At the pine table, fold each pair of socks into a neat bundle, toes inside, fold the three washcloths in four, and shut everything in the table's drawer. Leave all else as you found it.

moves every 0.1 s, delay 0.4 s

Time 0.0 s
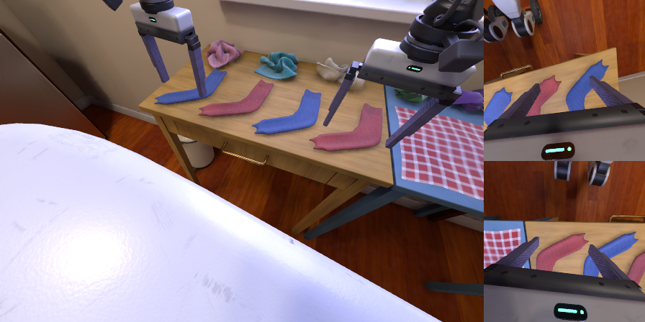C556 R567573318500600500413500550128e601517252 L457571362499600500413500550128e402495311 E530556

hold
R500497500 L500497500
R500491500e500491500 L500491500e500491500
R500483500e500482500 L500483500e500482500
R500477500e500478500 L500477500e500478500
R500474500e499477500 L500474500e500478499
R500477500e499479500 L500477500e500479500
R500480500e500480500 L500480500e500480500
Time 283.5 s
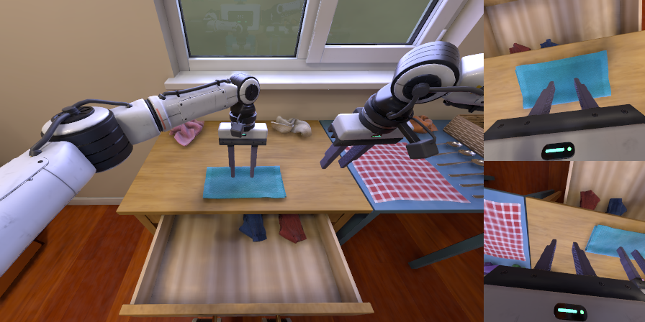C545 R562584330500596527400501497041e621515265 L499607339499599486400499501050e441541302 E500545

L500500500
hold
hold
L500502500
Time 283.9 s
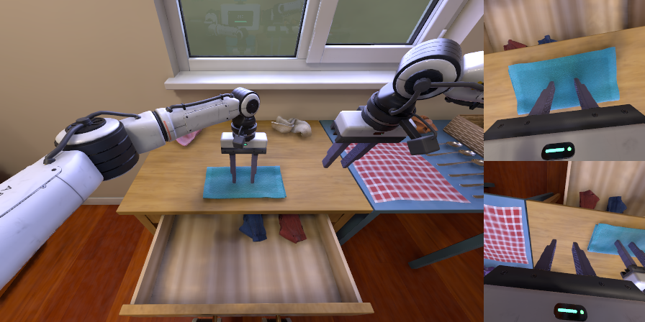C545 R563584330500597525400500501041e621515265 L500614339499599486400500501050e442544301 E500545

L500503500
L500504500
L500505500
hold
hold
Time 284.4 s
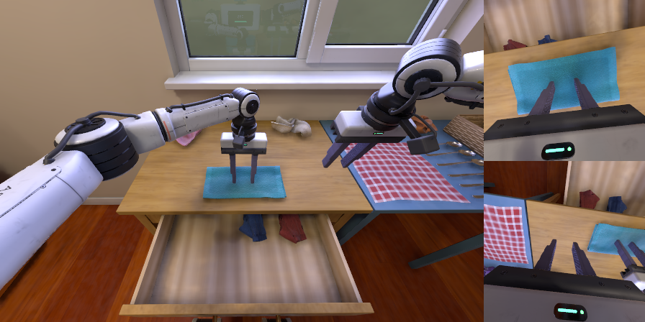C545 R563584330500597525400500500041e621515265 L500615339500599486400500501050e442544301 E500545

hold
L500504500500500500490
L500504500500500500490
L500504500499500500490
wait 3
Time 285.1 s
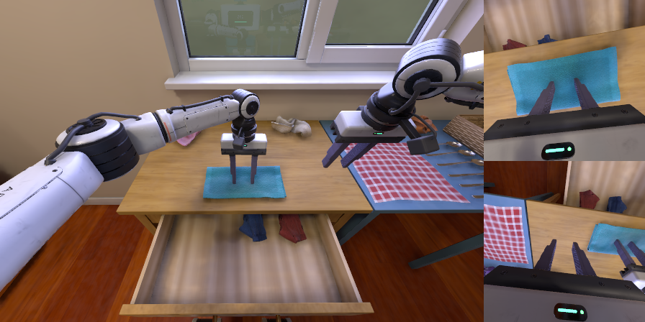C545 R563584330500597526400500500041e621515266 L500615340500599487400500501050e442545302 E500545

L499504500500499500494
hold
L499504500500500500491
hold
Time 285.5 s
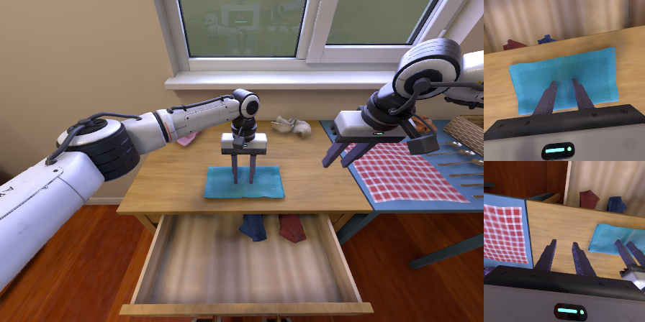C545 R563584330500597526400500500041e621515266 L500615340500599486400500501041e442545302 E500545

L500505499500500500493
hold
L500505499499500500492
hold
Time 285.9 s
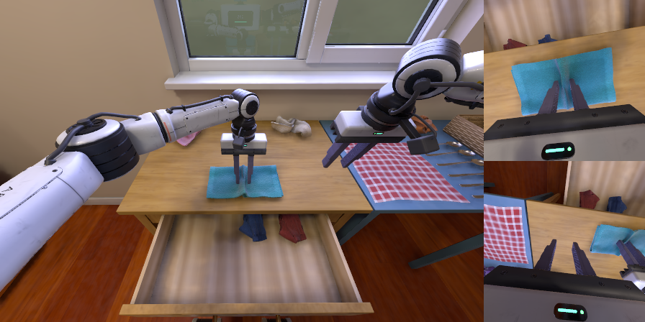C545 R563584330500597526400500500041e621515266 L500615340500599487400500500027e442545302 E500545

L500505500499500500492
hold
L499505500500500500494
L499505500500500500494
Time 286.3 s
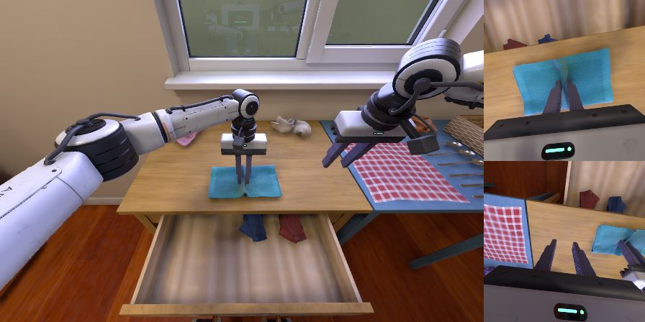C545 R563584330500597526400500500041e621515266 L500615340500599487400500500016e442545302 E500545

L500505500500500500495
L500505500500500500495
L500505500500500500495
hold
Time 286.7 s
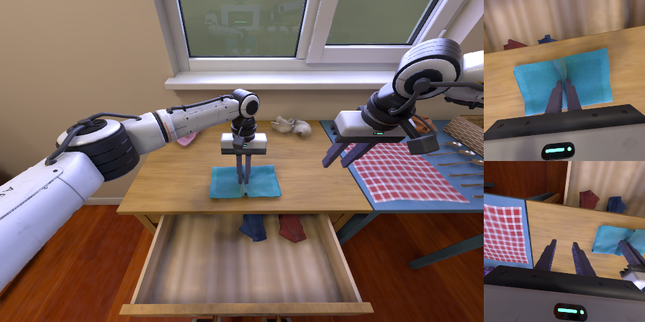C545 R563584330500597526400500500041e621515266 L500615340500599486400500501011e442545302 E500545

hold
L500497500
L500494500
L499490500
L499485499
L500481500
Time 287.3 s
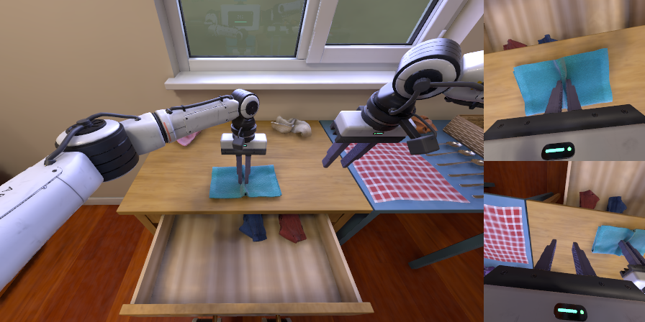C545 R563584330500597526400500500041e621515266 L500615340500599487400500501010e442545302 E500545

L500480500499499501500
L500478500
L500477500
L500478500
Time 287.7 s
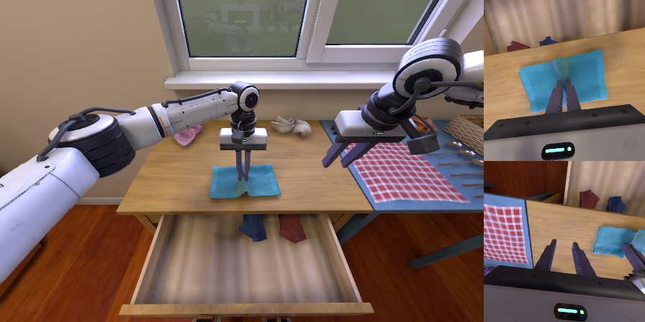C545 R563584330500597525400500500041e621515265 L500609339500599487400500501009e441543302 E500545

L500478500
L500477500
L500477500
L500479500e502486499
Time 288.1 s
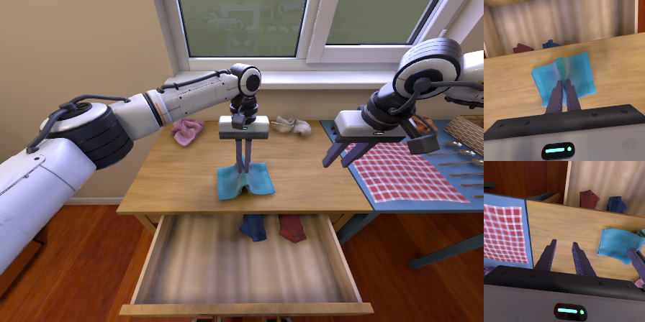C545 R563584330500597525400500500041e621515265 L500600339500599486400500500009e442538302 E500545

L500480500
L500481500
L500483499
L500485499
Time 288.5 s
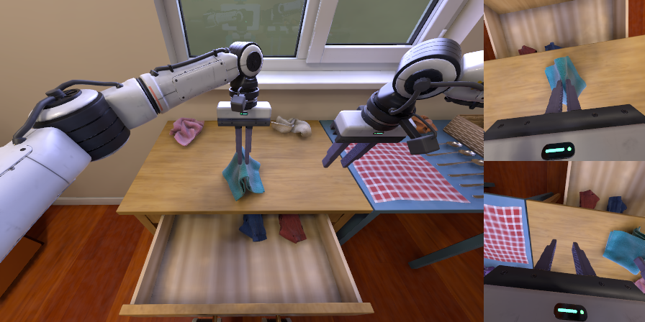C545 R563584330500597525400500500041e621515265 L500590339500599486400500500009e443534302 E500545

L500488500
L500494500
hold
hold
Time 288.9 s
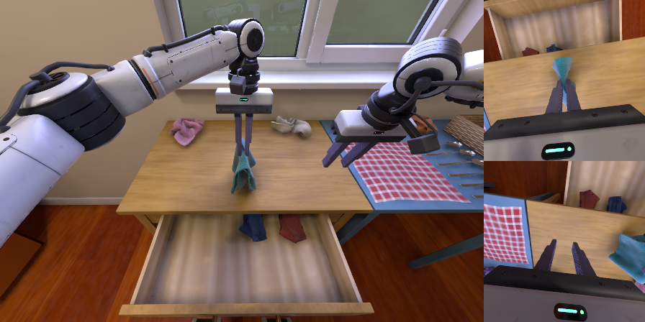C545 R563584330500597525400500500041e621515265 L500581339500599486400500500009e443528301 E500545

hold
hold
hold
hold
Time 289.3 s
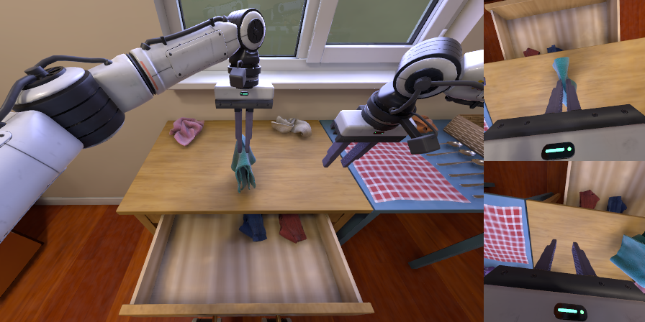C545 R563584330500597525400500500041e621515265 L500579339500599486400500500009e444527301 E500545

hold
hold
hold
hold
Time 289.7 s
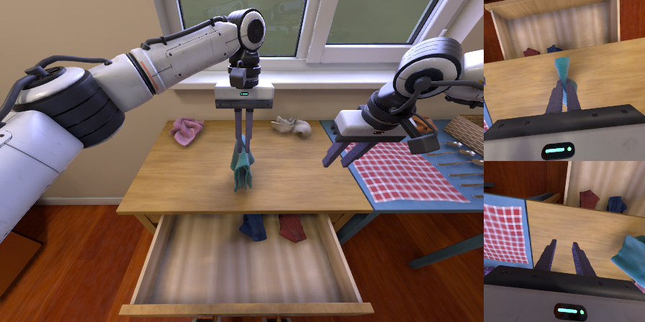C545 R563584330500597525400500500041e621515265 L500579339500599486400500500009e444527301 E500545

hold
hold
hold
hold
